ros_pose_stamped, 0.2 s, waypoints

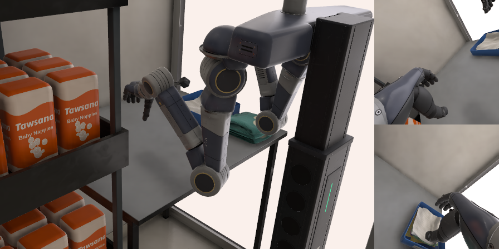R 426 -171 1045, 27 0 -96, 96 0 27, 70, tips 15 4 125, 21 89 126, 4 89 126, -12 90 122, -27 88 110. L 414 201 1000, 32 -12 -94, -88 32 -35, 69, tips 15 -4 124, 21 -89 126, 4 -89 126, -13 -89 122, -27 -89 109. Base. Camera -556 1014 1560, 61 -66 -44, -71 -70 6
right_pose: {position: {x: 0.4258, y: -0.1705, z: 1.0452}, orientation: {x: 0.700, y: 0.701, z: 0.097, w: 0.099}}
right_gripper: {position: 0.0702}
right_thumb: {thumb_x: 0.0149, thumb_y: 0.0042, thumb_z: 0.1247}
right_index: {index_x: 0.0211, index_y: 0.0892, index_z: 0.1256}
right_middle: {middle_x: 0.0040, middle_y: 0.0894, middle_z: 0.1256}
right_ring: {ring_x: -0.0121, ring_y: 0.0899, ring_z: 0.1219}
right_little: {little_x: -0.0265, little_y: 0.0877, little_z: 0.1095}
left_pose: {position: {x: 0.4137, y: 0.2005, z: 1.0003}, orientation: {x: -0.565, y: 0.806, z: -0.146, w: 0.099}}
left_gripper: {position: 0.0691}
left_thumb: {thumb_x: 0.0147, thumb_y: -0.0045, thumb_z: 0.1243}
left_index: {index_x: 0.0209, index_y: -0.0885, index_z: 0.1256}
left_middle: {middle_x: 0.0040, middle_y: -0.0886, middle_z: 0.1256}
left_ring: {ring_x: -0.0130, ring_y: -0.0891, ring_z: 0.1220}
left_little: {little_x: -0.0270, little_y: -0.0890, little_z: 0.1092}
base: {forward: 0.0000, left: 0.0000, turn_left: 0.000}

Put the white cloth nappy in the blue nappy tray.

finished: true
